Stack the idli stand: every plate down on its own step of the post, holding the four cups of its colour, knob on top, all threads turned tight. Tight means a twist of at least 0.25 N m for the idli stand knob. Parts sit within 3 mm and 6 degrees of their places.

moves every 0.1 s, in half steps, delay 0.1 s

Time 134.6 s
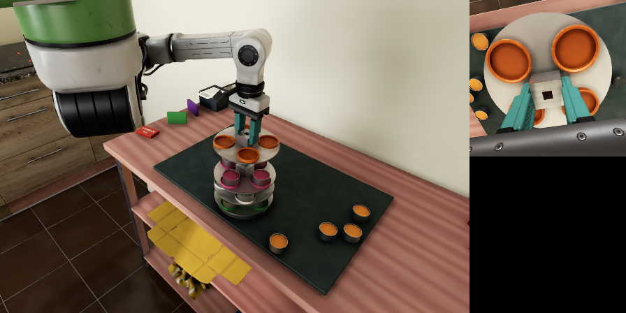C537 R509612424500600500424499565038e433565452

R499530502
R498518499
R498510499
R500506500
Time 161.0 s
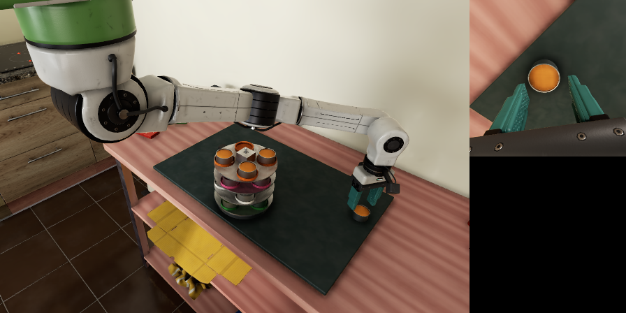C537 R595657412499600500404499471056e515584419

hold
R498500499
R498502499
R500514500
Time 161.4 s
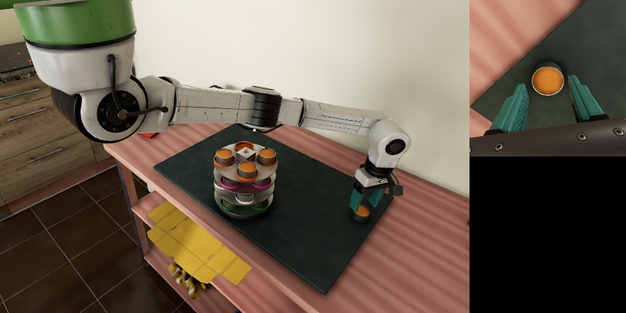C537 R597658411500600501405500467056e516584418

R501528498498500499500
R499532497
R499528497500500500486
R499518497
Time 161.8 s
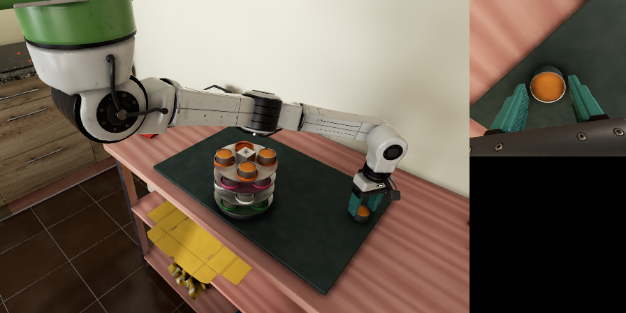C537 R596663411500600500405500467056e516587417

R501508498
hold
hold
R500500500
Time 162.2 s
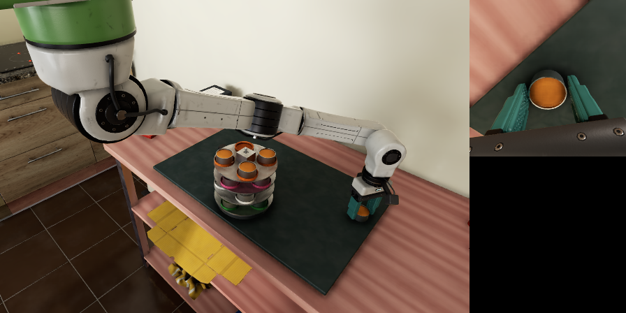C537 R597666411500600500405500467055e516588415

hold
hold
R500500500500500500494
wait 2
R497486501
R494468503
